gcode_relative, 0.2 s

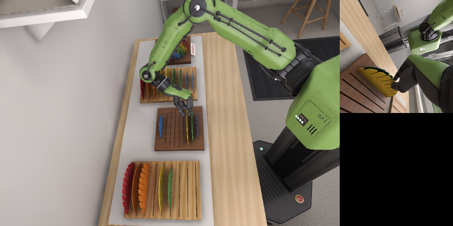R 403 -286 122, 14 54 -83, -88 45 14, 1, tips 15 34 125, 16 57 126, 7 44 67, -10 42 59. Base. Camera 546 137 843, -10 -53 -84, -91 40 -15

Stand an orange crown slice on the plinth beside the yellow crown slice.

G91 G1 X7.9 Y-16.3 Z17.1 A0.7 B0.1 C-2.8 S4.2
M100 (middle) 0.0 0.0 3.0
M100 (ring) 0.0 0.0 2.0
